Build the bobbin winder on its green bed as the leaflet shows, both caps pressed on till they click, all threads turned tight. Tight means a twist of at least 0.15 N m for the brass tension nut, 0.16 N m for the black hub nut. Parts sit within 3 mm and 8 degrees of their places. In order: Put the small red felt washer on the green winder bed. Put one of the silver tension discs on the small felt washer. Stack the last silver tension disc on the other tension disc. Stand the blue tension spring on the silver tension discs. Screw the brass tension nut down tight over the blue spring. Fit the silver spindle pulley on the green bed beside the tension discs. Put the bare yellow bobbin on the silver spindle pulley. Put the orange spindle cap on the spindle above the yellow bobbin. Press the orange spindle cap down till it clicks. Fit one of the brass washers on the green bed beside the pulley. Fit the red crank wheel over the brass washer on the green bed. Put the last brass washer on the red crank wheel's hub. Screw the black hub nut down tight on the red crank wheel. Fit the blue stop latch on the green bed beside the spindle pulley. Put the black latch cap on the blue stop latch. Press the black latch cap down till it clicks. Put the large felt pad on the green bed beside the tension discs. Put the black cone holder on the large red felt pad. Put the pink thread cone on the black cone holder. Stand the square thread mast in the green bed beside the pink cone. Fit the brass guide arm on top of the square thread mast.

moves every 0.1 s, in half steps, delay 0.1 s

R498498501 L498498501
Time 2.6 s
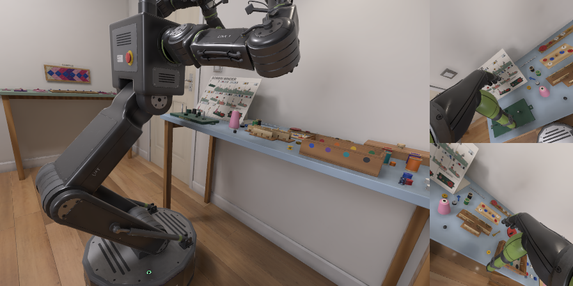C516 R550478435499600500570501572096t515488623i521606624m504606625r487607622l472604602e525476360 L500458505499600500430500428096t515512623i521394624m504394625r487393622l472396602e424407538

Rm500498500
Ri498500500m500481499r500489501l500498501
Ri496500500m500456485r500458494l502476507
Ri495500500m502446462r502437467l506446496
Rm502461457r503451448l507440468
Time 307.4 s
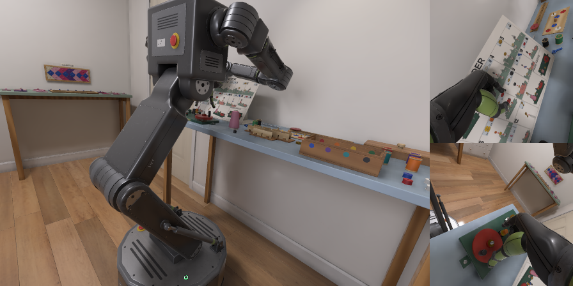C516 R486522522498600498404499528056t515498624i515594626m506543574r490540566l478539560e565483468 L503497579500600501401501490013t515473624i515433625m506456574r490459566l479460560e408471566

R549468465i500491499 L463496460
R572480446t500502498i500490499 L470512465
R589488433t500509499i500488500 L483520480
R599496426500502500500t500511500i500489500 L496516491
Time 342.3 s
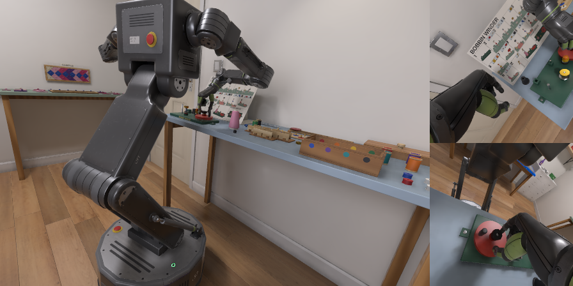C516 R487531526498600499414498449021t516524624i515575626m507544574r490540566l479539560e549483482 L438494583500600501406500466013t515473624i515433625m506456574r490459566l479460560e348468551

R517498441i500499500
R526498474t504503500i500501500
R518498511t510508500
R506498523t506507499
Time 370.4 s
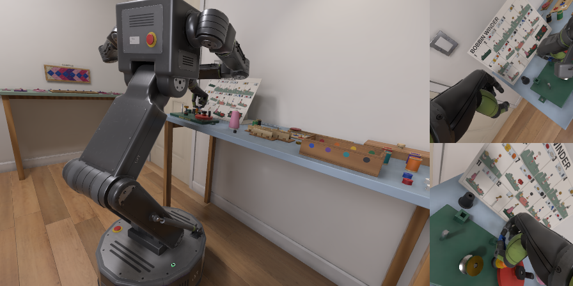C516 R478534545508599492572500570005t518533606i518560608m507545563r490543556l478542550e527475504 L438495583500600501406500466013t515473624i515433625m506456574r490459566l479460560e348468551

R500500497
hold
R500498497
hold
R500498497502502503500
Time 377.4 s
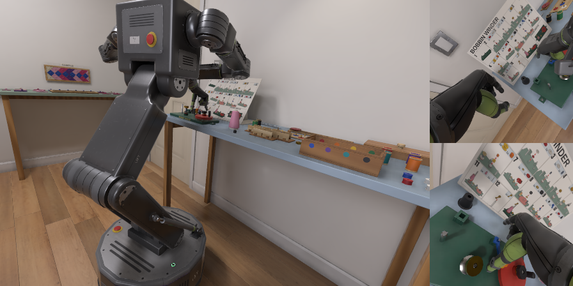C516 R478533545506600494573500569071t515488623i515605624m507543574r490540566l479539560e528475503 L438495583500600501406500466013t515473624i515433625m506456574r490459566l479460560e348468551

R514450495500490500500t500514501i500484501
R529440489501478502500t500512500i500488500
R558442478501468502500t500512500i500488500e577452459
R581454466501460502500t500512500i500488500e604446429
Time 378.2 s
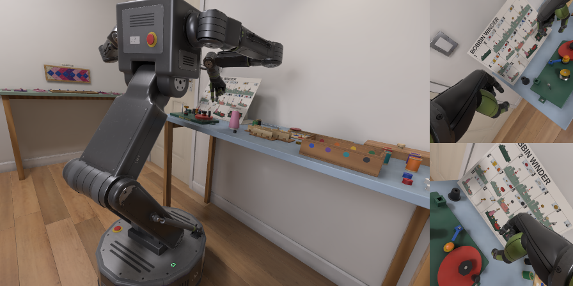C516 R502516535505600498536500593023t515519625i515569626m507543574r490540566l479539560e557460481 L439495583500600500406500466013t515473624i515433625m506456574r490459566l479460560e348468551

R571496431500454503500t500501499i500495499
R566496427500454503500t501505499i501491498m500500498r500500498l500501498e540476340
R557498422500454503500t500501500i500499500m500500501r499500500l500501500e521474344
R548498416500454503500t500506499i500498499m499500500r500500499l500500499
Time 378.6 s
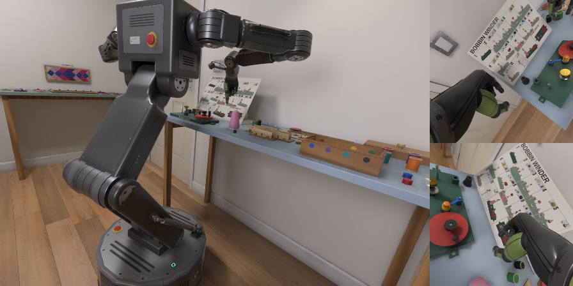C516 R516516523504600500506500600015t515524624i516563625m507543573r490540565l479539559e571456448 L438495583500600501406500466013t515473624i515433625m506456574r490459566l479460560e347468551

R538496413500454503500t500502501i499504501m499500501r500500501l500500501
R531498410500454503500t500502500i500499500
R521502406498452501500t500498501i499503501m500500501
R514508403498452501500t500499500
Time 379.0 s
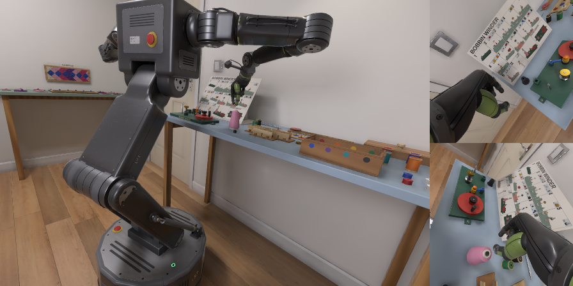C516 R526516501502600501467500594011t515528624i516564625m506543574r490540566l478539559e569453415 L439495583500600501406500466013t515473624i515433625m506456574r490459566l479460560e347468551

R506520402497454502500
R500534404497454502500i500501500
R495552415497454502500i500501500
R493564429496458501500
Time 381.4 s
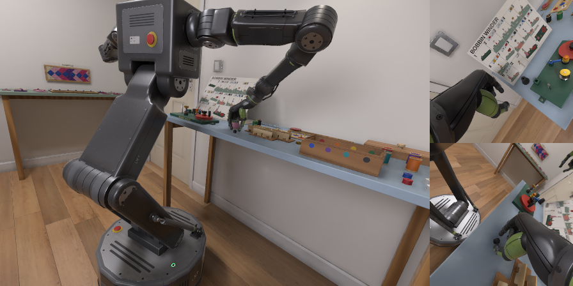C516 R525542472499600499417499556013t515527624i515566625m506543574r490540566l478539559e562455399 L439495583500600501406500466013t515473624i515433625m506456574r490459566l479460560e348468551

hold
R500500500
hold
hold
hold
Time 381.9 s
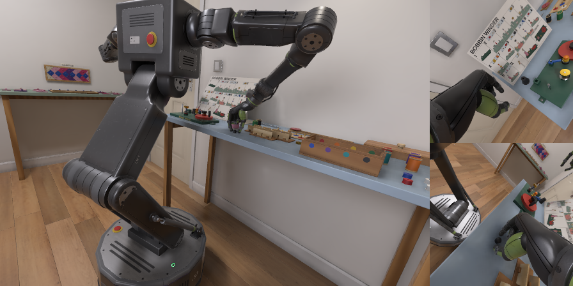C516 R525543472499600499417499556013t515527624i515566625m506543574r490540566l478539559e563455400 L439495583500600501406500466013t515473624i515433625m506456574r490459566l479460560e348468551

Rt500505500i500495500
hold
Ri500495500
Rt500504500i501495500
Rt500504500i501495500
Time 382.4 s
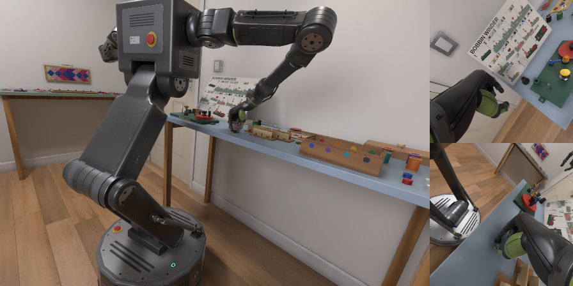C516 R525543472499600499417499556006t515531624i515561626m506543574r490540566l478539559e563455400 L439495583500600501406500466013t515473624i515433625m506456574r490459566l479460560e348468551

Rt500504500i501494500
Rt500503499i500495498m500500499
Rt501508497i501491496m500500497r500500498l501500498
Rt501513496i502488495r500500497
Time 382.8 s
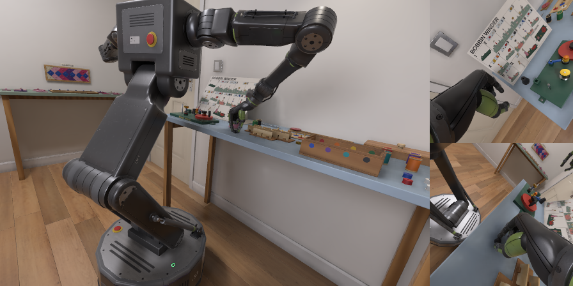C516 R525543472499600499417499556004t515532625i516558626m506543574r490540566l478539559e563455400 L438495583500600501406500466013t515473624i515433625m506456574r490459566l479460560e348468551

Rt501513496m500500497r500500497l501500497
Rt501513496m500500497r500500497
Rm500500497r500500497l501500498
Rm500500497r500500497l500500498
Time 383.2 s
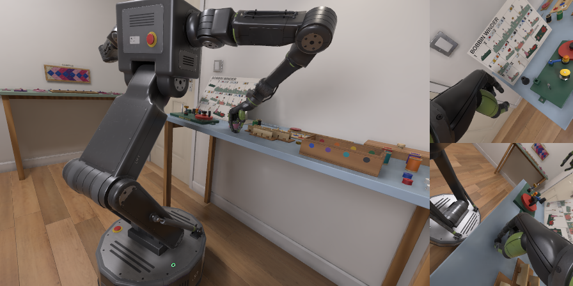C516 R525543472499600499417499556003t515533624i516558625m506544570r490540562l479539556e563455400 L439495583500600501406500466013t515473624i515433625m506456574r490459566l479460560e348468551

hold
Rm500500497r500501497l500500498
hold
R499494498m500500497r500501498l500501498
R499486498
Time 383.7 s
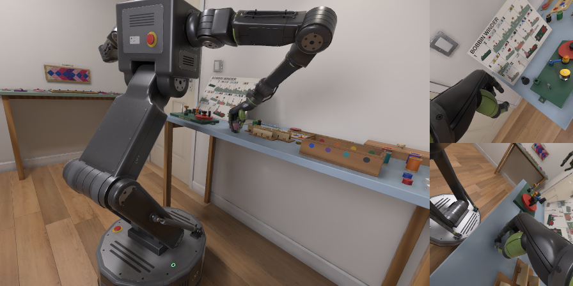C516 R525543472499600499417499556003t515533624i516558625m506544566r490541558l479540553e563455400 L439495583500600501406500466013t515473624i515433625m506456574r490459566l479460560e348468551

R499478498m500501498r500501498
R497462502t502513496m500501498l500501499
R493442507
R481434529r499502499l500501499
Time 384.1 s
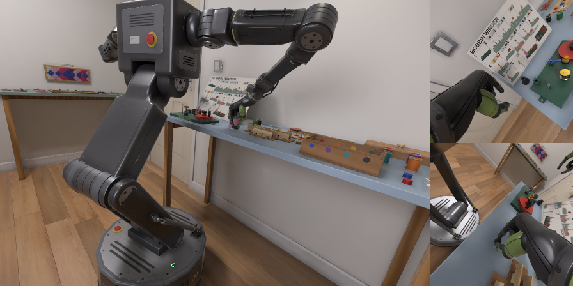C516 R525538472499600499417499556003t515533624i516558625m506545564r490542556l478541552e561455397 L439495583500600501406500466013t515473624i515433625m506456574r490459566l479460560e348468551

R462436557
R447448583
R438468599500500503500e551498628
R434484607e544490653
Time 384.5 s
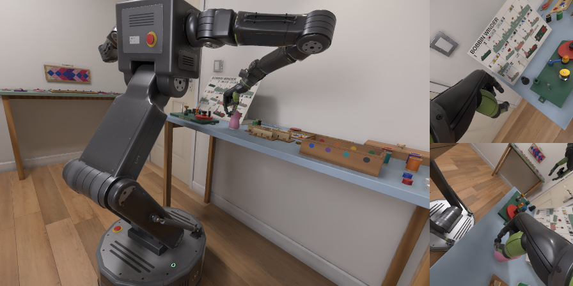C516 R516525486499600499417500556003t516533624i516558625m506545563r490543555l478542551e566455406 L438494583500600501406500466013t515473624i515433625m506456574r490459566l479460560e348468551

R434492607
R432498604
R430498605503500500500
R432500604
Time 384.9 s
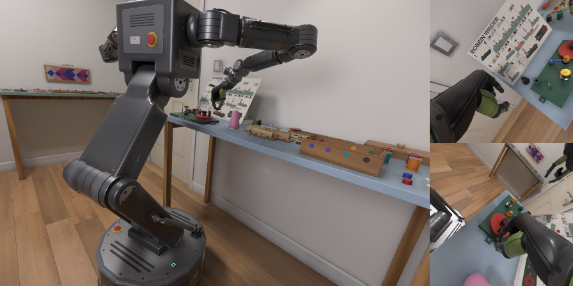C516 R501523509499600498417500556003t516533624i516558625m506545563r490543555l478542551e572454440 L439495583500600501406500466013t515473624i515433625m506456574r490459566l479460560e348468551

R435500604e464500635
R437500600e456502621
R443502591e454510600
R452504577e454510583
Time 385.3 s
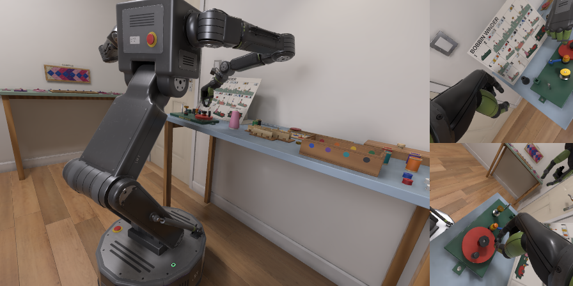C516 R486524531499600498417500556003t516533624i516558625m506545563r490543555l478542551e564454470 L438495583500600501406500466013t515473624i515433625m506456574r490459566l479460560e348468551

R461506565
R472512547
R484514529
R492516513
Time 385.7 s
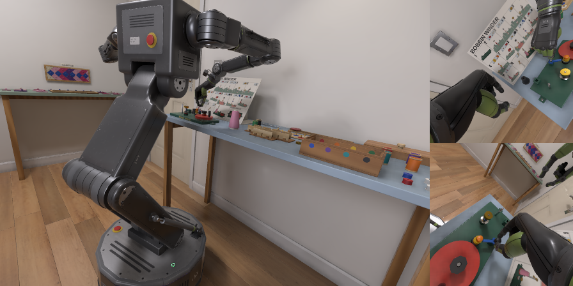C516 R478526544498600498417500556003t516533624i516558625m506545563r490543555l478542551e555457484 L438495583500600501406500466013t515473624i515433625m506456574r490459566l479460560e347468551

R498510504
hold
hold
hold
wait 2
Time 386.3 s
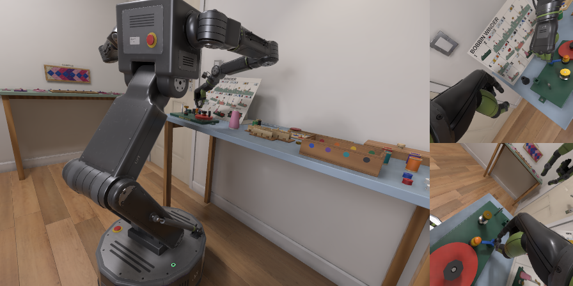C516 R477528546498600499417499556003t516533624i516558625m506545563r490543555l478542551e554458486 L438495583500600501406500466013t515473624i515433625m506456574r490459566l479460560e348468551

hold
R502498496
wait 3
R502500496
R502502496
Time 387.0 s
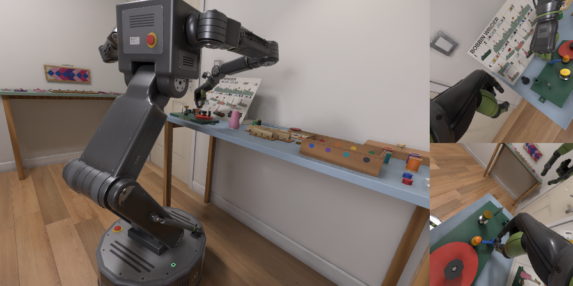C516 R477528546498600499417499556003t516533624i516558625m506545563r490543555l478542551e554458486 L438495583500600501406500466013t515473624i515433625m506456574r490459566l479460560e348468551

R502502496
R500502497
hold
hold
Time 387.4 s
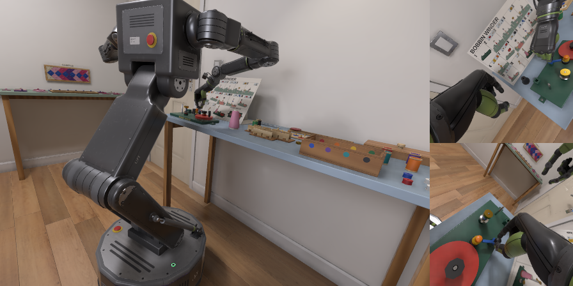C516 R477529545498600499417499556003t516533624i516558625m506545563r490543555l478542551e554459486 L438495583500600501406500466013t515473624i515433625m506456574r490459566l479460560e348468551

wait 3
R500500497
hold
R500502497
R500502497
R500502497
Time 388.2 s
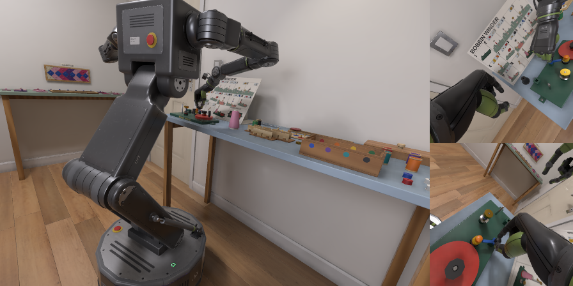C516 R477529545498600499417499556003t516533624i516558625m506545563r490543555l478542551e554459486 L438495583500600501406500466013t515473624i515433625m506456574r490459566l479460560e348468551

hold
R500502497
hold
R500502497
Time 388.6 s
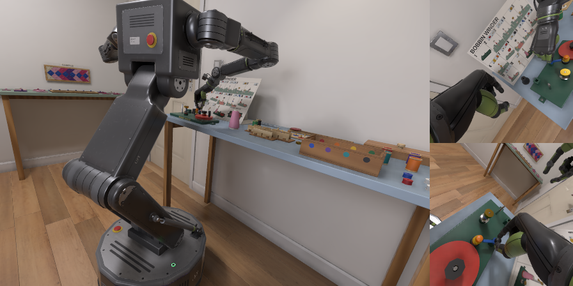C516 R477530545498600499417499556003t516533624i516558625m506545563r490543555l478542551e554460486 L438495583500600501406500466013t515473624i515433625m506456574r490459566l479460560e348468551

R500502497
hold
R500500497
R500500497
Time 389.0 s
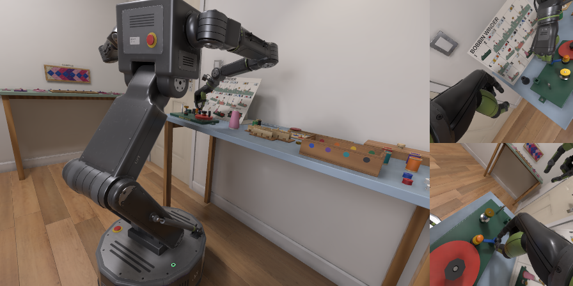C516 R477531545498600499417499556003t516533624i516558625m506545563r490543555l478542551e554460486 L438495583500600501406500466013t515473624i515433625m506456574r490459566l479460560e348468551

hold
Rt503513496
hold
hold
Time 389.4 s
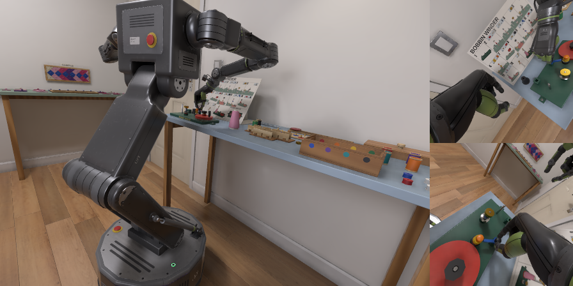C516 R477531545498600499417499556003t516533624i516558625m506545563r490543555l478542551e554460486 L438495583500600501406500466013t515473624i515433625m506456574r490459566l479460560e348468551

Rt501507498i501494498
Rt499500500i500499500
Rt500498500i500502500
Rt500496500i500504500
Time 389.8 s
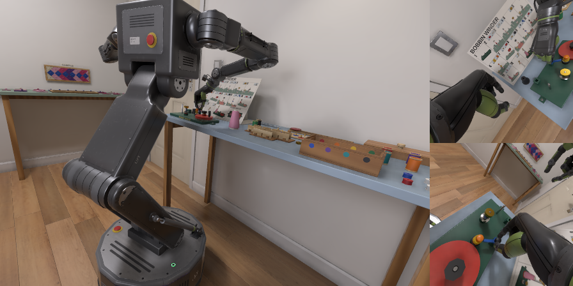C516 R477531545498600499417499556004t516533624i516559626m506545563r490543555l478542551e554460486 L438495583500600501406500466013t515473624i515433625m506456574r490459566l479460560e348468551

Rt499495500i499506500m500500502r500499502l500499501
Rt499496500i499506500m500497504r501496504l501497503
Rm500500505r500499505l500499504
Rm500500504r500499503l501499503
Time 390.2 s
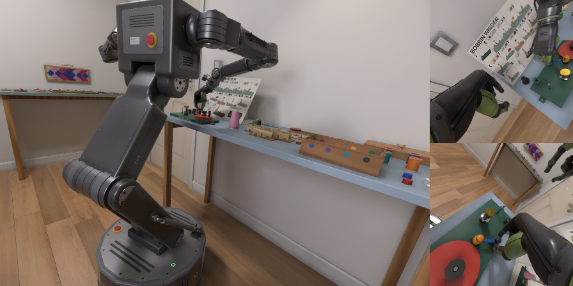C516 R477531545498600499417499556012t516528624i516565626m506544565r490541558l478540552e554460486 L438495583500600501406500466013t515473624i515433625m506456574r490459566l479460560e348468551

R502496499m500502505r500501504l500501504
R503492500m500500506r500500504
R504488499499500498500m500499504l500500503
R505486496m500499503r500500502
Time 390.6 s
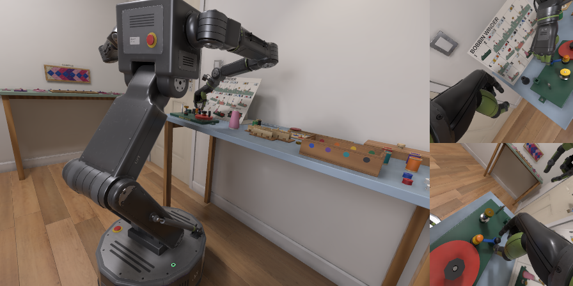C516 R477530546498600499417499556014t515527624i515567626m506544571r490541563l478540557e554460486 L438495583500600501406500466013t515473624i515433625m506456574r490459566l479460560e348468551

R504486495
R505490494r500499501
R507492493r500499501l501499501
R509492491
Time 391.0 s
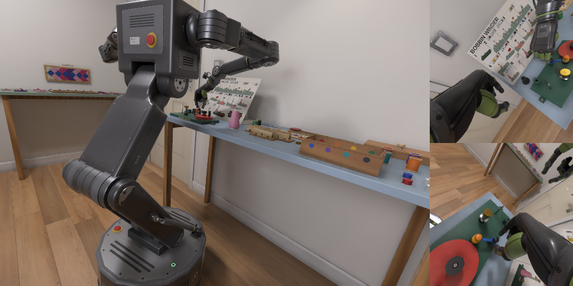C516 R478528545499600498417500556013t515527624i515567626m506543574r490541565l478540559e554459485 L438495583500600501406500466013t515473624i515433625m506456574r490459566l479460560e348468551

R510492493
R510494493
R509496491
R509496491
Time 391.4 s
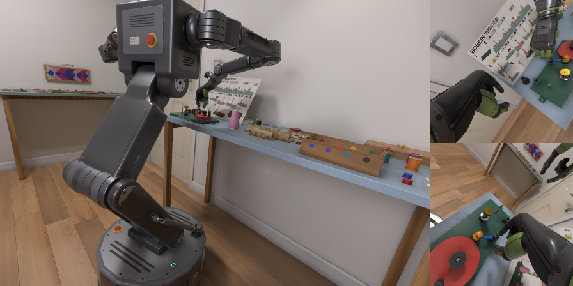C516 R480527544499600498417500556013t515527624i515567626m506543574r490540566l479539560e556458484 L438495583500600501406500466013t515473624i515433625m506456574r490459566l479460560e348468551

R509498491
R507502493
R505506494
R502508496
